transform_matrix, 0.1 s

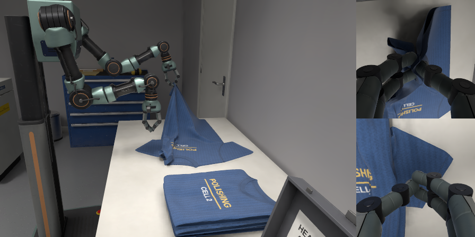R 445 -188 123, 0 0 -100, -96 28 0, 0, tips 0 -4 144, 12 3 146, -12 4 146. L 651 187 272, 29 -3 -96, 92 -28 29, 0, tips 0 8 146, 12 -6 146, -12 -5 147. Base. Camera 252 -1368 559, 25 92 -31, 97 -26 2
right matrix: -0.282 -0.959 -0.001 0.445 -0.959 0.282 -0.001 -0.188 0.001 0.000 -1.000 0.123; gripper: 0.000; thumb: 0.000 -0.004 0.144; index: 0.012 0.003 0.146; middle: -0.012 0.004 0.146
left matrix: 0.272 0.917 0.293 0.651 0.961 -0.275 -0.031 0.187 0.052 0.290 -0.956 0.272; gripper: 0.000; thumb: 0.000 0.008 0.146; index: 0.012 -0.006 0.146; middle: -0.012 -0.005 0.147
base: 0.000 0.000 0.000

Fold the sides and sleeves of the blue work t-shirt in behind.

right matrix: -0.282 -0.959 0.000 0.445 -0.959 0.282 0.000 -0.188 0.000 0.000 -1.000 0.123; thumb: 0.000 -0.003 0.144; index: 0.012 0.002 0.145
left matrix: 0.271 0.917 0.294 0.651 0.961 -0.275 -0.030 0.180 0.053 0.290 -0.955 0.273; thumb: 0.000 -0.020 0.128; index: 0.012 0.015 0.135; middle: -0.012 0.017 0.134
base: 0.000 0.008 0.000
